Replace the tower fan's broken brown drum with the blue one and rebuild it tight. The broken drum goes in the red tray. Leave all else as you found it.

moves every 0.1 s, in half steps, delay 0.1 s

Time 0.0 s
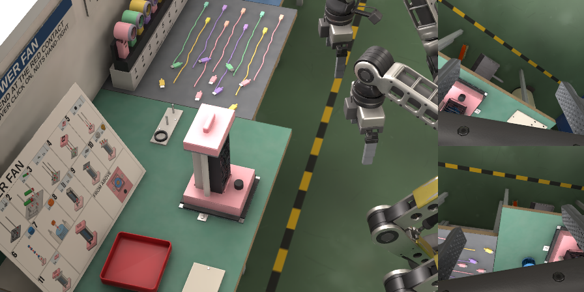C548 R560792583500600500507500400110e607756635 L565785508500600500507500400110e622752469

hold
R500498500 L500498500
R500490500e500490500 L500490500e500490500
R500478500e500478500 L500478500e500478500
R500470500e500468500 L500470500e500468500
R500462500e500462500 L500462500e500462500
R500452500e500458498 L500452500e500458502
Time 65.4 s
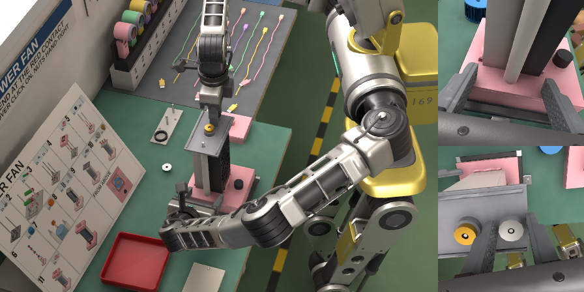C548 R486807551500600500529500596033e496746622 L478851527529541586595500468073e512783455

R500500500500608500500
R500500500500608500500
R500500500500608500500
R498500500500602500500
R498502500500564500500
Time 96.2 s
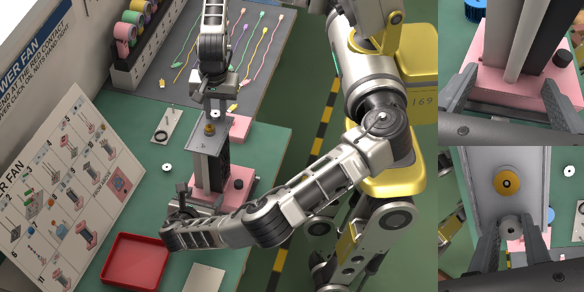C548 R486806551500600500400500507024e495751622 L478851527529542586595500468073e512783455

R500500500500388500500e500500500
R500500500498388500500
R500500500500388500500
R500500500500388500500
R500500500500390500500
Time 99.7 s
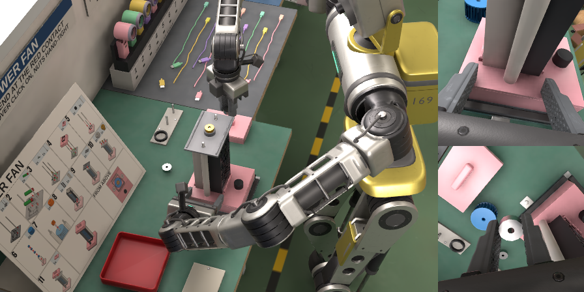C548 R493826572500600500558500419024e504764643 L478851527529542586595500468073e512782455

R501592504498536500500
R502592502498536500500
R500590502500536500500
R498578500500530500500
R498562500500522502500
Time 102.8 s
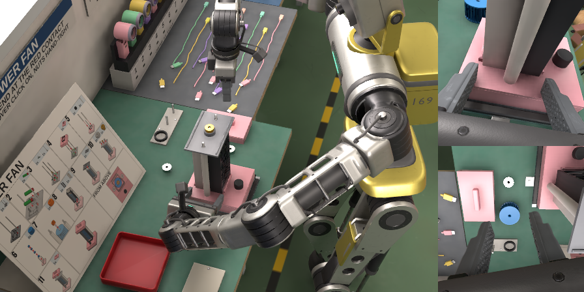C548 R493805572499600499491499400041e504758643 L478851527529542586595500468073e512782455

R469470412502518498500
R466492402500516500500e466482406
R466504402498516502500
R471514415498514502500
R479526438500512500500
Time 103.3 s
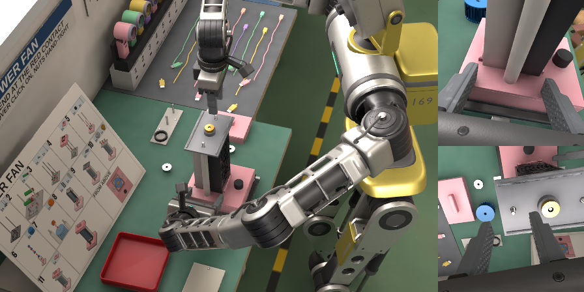C548 R485797549500600500475500403041e494752620 L478851527529542586595500468073e512783455

R485534463500510500500
R492540485
R496536497
R500526500
R500516500
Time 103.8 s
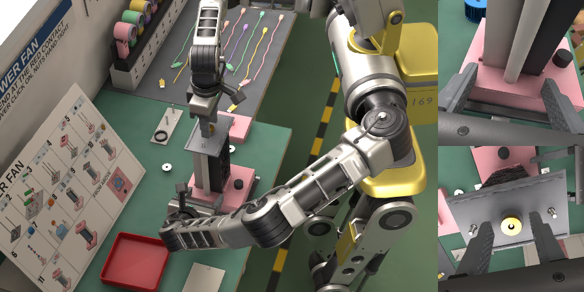C548 R482805539500600500468500405041e492755611 L478851527529542586595500468073e512783455

hold
hold
hold
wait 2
R498500500500500500481
hold
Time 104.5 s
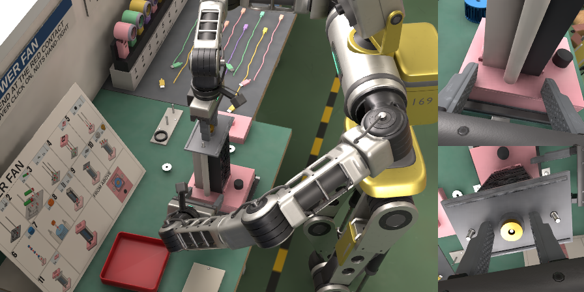C548 R482807539500600500468500405041e492756611 L478851527529542586595500468073e512783455

hold
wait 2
R500502498500498500500
R500496498
R500486500
R498472500
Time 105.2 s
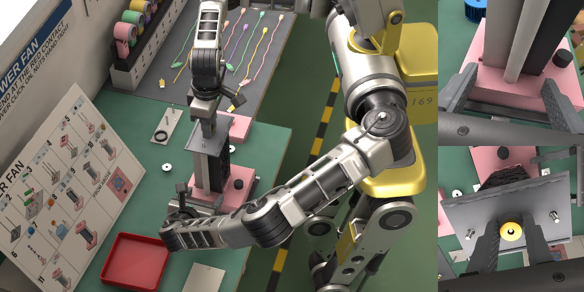C548 R482806539500600500469500405027e492756611 L478851527529542586595500468073e512783455

R498462500
R507460507
R521462521
R536472540
R556480557
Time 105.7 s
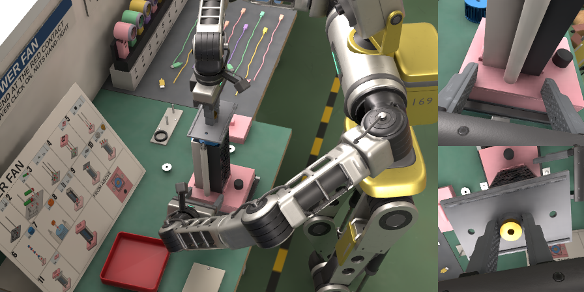C548 R485797542500600500469500405027e493752613 L478851527529541586595500468073e512783455

R566488569
R572496574
R570514571
R563540564
R553564553e522526556
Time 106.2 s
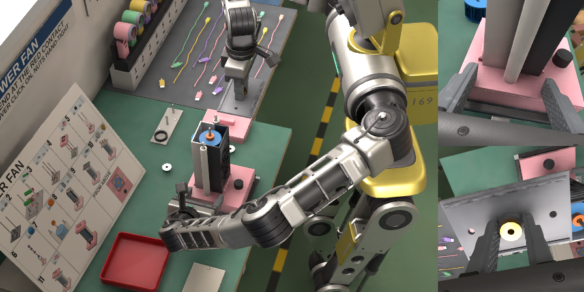C548 R503797561499600500469499405027e498751631 L478851527529542586595500468073e512783455

R540582541e518536541
R528594529
R519600521
R514602514
R509602509
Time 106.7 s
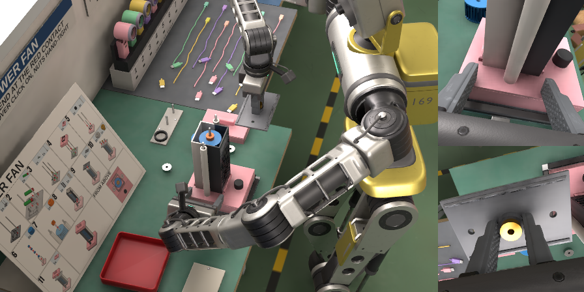C548 R512821570500600500469500405027e502763641 L478851527529542586595500468073e512782455

R505602505
R502602502
R500600500
R500596500
R500584500
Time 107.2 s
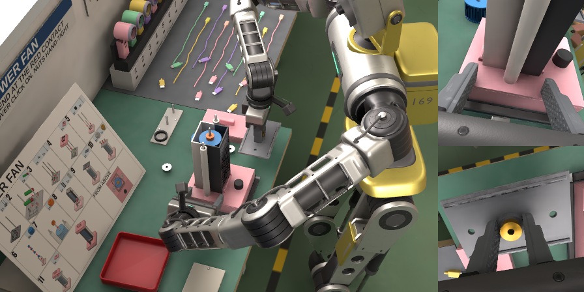C548 R514849571500600500469500405027e505779641 L478851527529542586595500468073e512782455

R498566502
R498546500e503518494
R500528500e499508494
R500514500
hold
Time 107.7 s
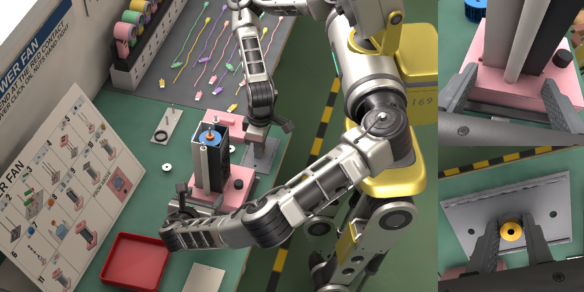C548 R514863571500600500469500405027e507787640 L478851527529541586595500468073e512783455

hold
R498506500500500500540
R498506500500500500540
R500504500500500500540
R500502500500500500523
hold
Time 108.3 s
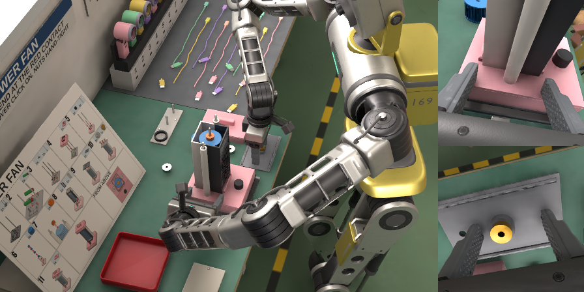C548 R513863571500600500469500405069e507787639 L478851527529541586595500468073e512783455

hold
R500498502
R500490502
R498478500
R498468500
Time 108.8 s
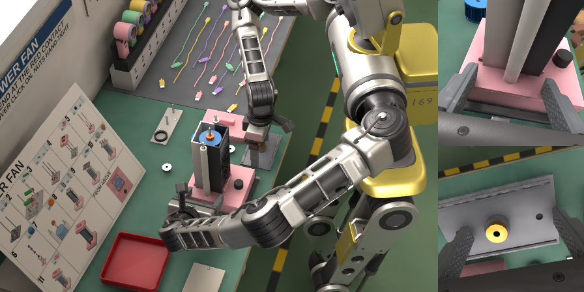C548 R514862571500600500469500405090e507786640 L478851527529542586595500468073e512783455

R500460500500506500500
R500452500500514500500
R498438500500524500500
R500424500500532500500
R500414500500536500500
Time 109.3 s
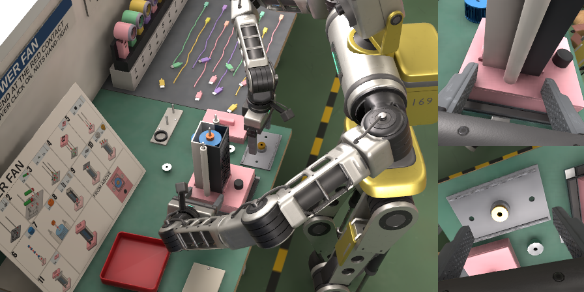C548 R513848571500600500457500410090e506781641 L478851527529542586595500468073e512783455

R498412498500536498500
R497416495500536498500
R495418495500536500500
R493420493500536500500e487452490
R491424491500536500500e488454488
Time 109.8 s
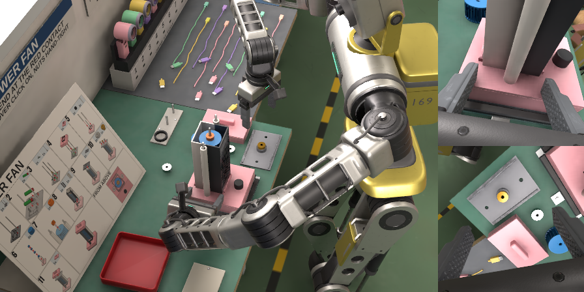C548 R513824570500600499429499430090e504772642 L478851527529542586595500468073e512783455

R488428488500538498500
R484432485500538498500
R481438481500536500500
R479442477500536500500
R474448474500536500500
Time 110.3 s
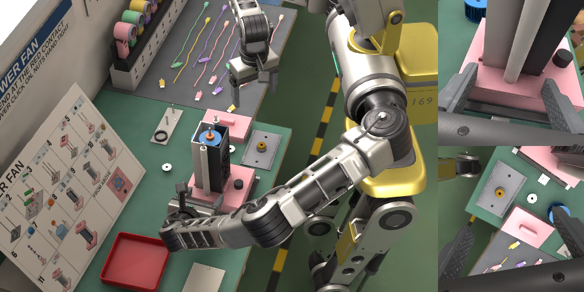C548 R509805566500600500409500459090e501760638 L478851527529542586595500468073e512783455

R466456469500536500500
R459468461500536500500
R453480452500536500500
R448492445500536500500
R440500440500536500500
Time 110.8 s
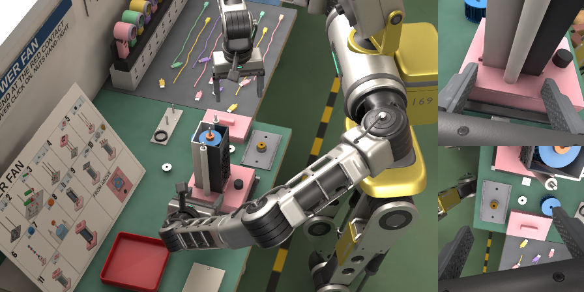C548 R498796556500600500400500492090e496754628 L478851527529542586595500468073e512783455

R438508440500538500500
R440512440500538502500
R451518450500534502500
R465526464500528500500
R479534481498518500500
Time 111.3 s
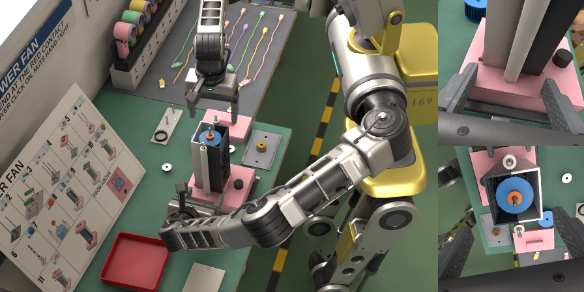C548 R484799541500600500403500526090e493753613 L478851527529542586595500468073e512782455

R489542492498508502500
R498550500
R500556500
R500558500
R500558500
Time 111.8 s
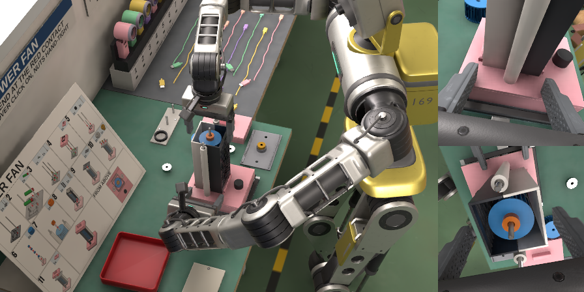C548 R482812539500600500405500532090e492759611 L478851527529542586595500468073e512783455

R500550500
R498534500
R498518500
hold
hold
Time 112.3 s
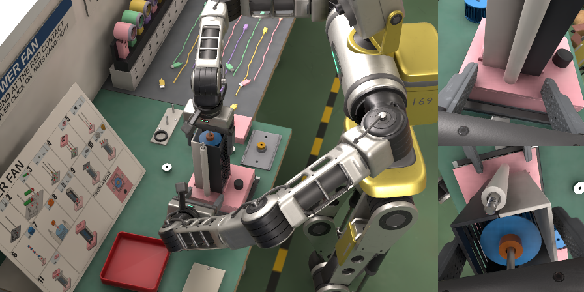C548 R482821539500600500405500532090e492765611 L478851527529542586595500468073e512783455

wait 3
R498500500500500500478
hold
hold
R500502500
hold
R500502500502500500500
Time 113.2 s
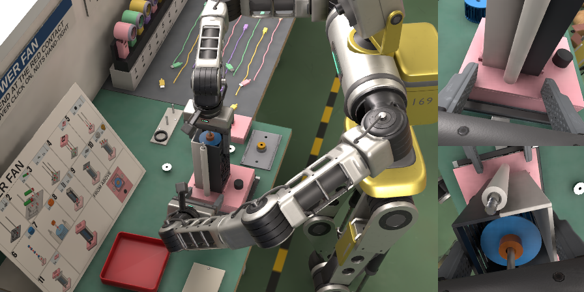C548 R482821539500600499405500532071e492765611 L478851527529542586595500468073e512783455

R500494500
R500484502500498498500
R498462502
R500438500
R500418498
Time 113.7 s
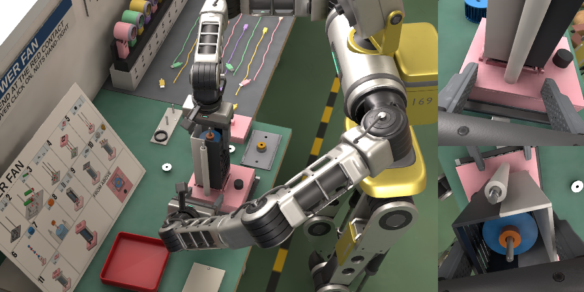C548 R482816539500600500405500531071e492763611 L478851527529542586595500468073e512783455

R500410500
R498408500
R498408500
R500408500e507442491
R500408500e515424496
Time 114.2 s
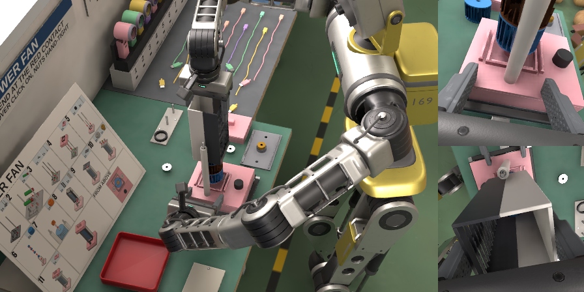C548 R482791539500600500405500531071e492751610 L478851527529541586595500468073e512783455

R500410500e521416495
R500410498e524424491
R492424499e520442489
R478448501e518458491
R455478503e510478487
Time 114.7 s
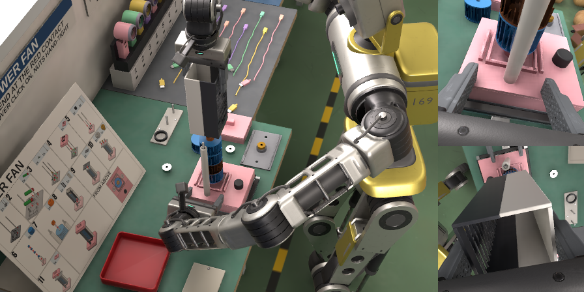C548 R481769539500600500405500531071e497732608 L478851527529542586595500468073e512782455

R431504504
R415528503
R410544504
R418558504
R427570503500500502500
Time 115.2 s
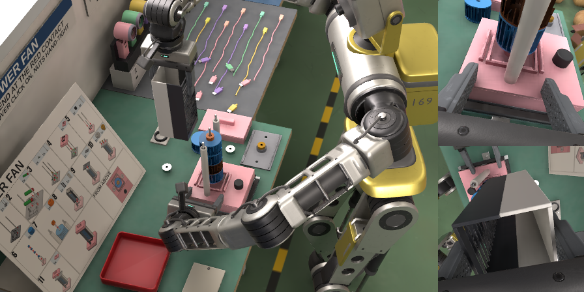C548 R461774541501600500405501531071e497733602 L478851527529542586595500468073e512783455

R439582503
R451590501
R464596500
R474598500
R480600501
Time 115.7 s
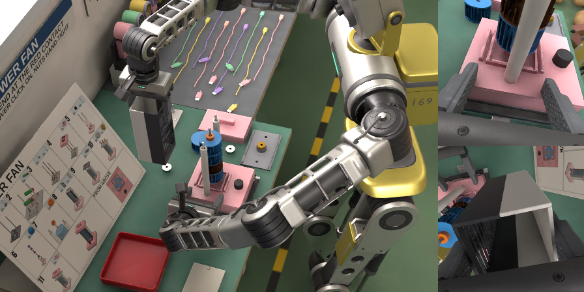C548 R448797541500600500405500531071e493746597 L478851527529542586595500468073e512783455

R486600500
R490598500
R494594499
R498582500
R500564500
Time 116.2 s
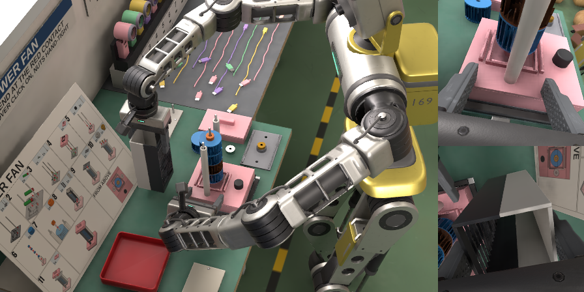C548 R445824541500600500405500531071e492760596 L478851527529542586595500468073e512783455

R500544500
R500528500
R500514500
hold
hold
